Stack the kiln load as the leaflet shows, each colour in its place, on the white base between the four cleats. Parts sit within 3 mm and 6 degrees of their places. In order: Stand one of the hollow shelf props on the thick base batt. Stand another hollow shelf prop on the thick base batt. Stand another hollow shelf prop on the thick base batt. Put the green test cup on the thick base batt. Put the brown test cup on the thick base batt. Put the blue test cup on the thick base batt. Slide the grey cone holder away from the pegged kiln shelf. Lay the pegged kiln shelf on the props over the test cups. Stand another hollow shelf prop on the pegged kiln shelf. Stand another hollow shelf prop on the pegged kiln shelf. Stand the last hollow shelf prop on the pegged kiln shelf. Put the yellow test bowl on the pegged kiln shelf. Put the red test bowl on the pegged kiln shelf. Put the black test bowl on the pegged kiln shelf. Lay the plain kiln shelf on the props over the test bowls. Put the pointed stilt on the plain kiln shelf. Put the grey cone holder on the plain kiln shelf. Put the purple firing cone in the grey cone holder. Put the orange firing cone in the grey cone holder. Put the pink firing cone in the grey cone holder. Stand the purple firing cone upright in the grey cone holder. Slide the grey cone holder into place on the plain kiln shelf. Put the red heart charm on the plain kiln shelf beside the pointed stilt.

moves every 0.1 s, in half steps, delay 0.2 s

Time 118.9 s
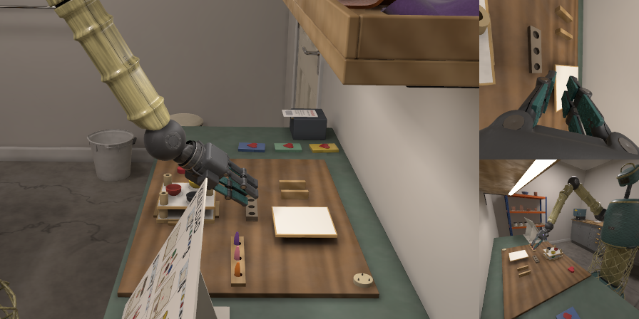C522 R508641548576560524564427477023e400505539

R531546491459508475500e535574611
R517544494476506485500e524558556
R505534495490504494500e516536523
R497522497e509520510
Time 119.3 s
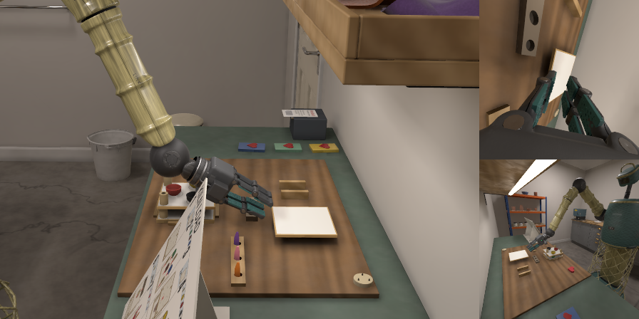C522 R515648546588548505548412499023e407517560

R499508502e503508505
Re500504502
hold
hold
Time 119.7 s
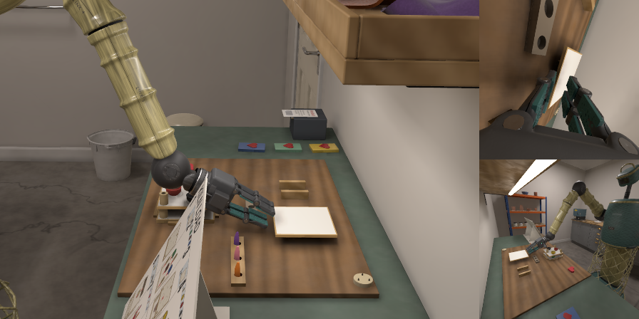C522 R516652545588547502547412501023e408520562

hold
R511508502
R521514503
R527518502
